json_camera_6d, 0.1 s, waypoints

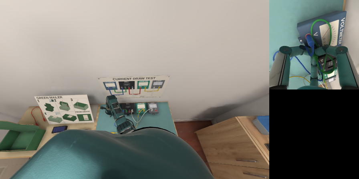R -181 219 878, 19 39 90, 65 -74 18, 7, tips 0 -11 136, 10 6 136, -11 6 137. Base. Head 31 54. Camera 886, 0 -58 -81
{"arm": {"position": [-0.181, 0.219, 0.878], "rotation": [-0.739, -0.550, 0.388, 0.648, -0.739, 0.185], "gripper": 0.007, "thumb": [0.000, -0.011, 0.136], "index": [0.010, 0.006, 0.136], "middle": [-0.011, 0.006, 0.137]}, "base": [0.000, 0.000, 0.000], "head": [0.549, 0.949]}

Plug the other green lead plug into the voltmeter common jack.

{"arm": {"position": [-0.178, 0.218, 0.880], "rotation": [-0.738, -0.551, 0.389, 0.647, -0.742, 0.176], "gripper": 0.008, "thumb": [0.000, 0.007, 0.122], "index": [-0.013, -0.008, 0.113], "middle": [0.014, -0.008, 0.112]}, "base": [0.000, 0.000, 0.001], "head": [0.548, 0.949]}
